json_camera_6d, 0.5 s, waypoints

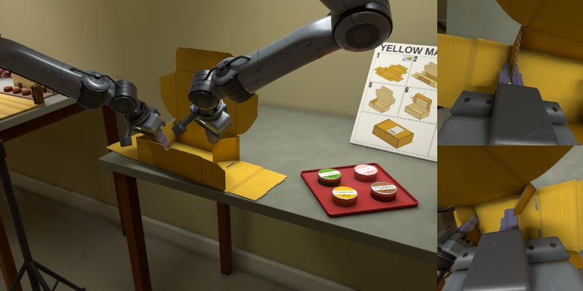R -14 -20 1161, 7 50 86, 74 55 -38, 0. L -163 -8 1295, 40 56 73, 78 21 -59, 6. Base. Camera 532, -5 -91 -41
{"right": {"position": [-0.014, -0.020, 1.161], "rotation": [0.666, -0.668, 0.333, 0.743, 0.552, -0.379], "gripper": 0.000}, "left": {"position": [-0.163, -0.008, 1.295], "rotation": [0.476, -0.805, 0.354, 0.784, 0.206, -0.585], "gripper": 0.006}, "base": [0.000, 0.000, 0.000]}

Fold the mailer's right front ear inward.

{"right": {"position": [-0.031, -0.001, 1.049], "rotation": [0.663, -0.607, 0.438, 0.748, 0.526, -0.404], "gripper": 0.000}, "left": {"position": [-0.163, -0.003, 1.295], "rotation": [0.482, -0.799, 0.360, 0.785, 0.211, -0.583], "gripper": 0.000}, "base": [0.000, 0.000, 0.000]}
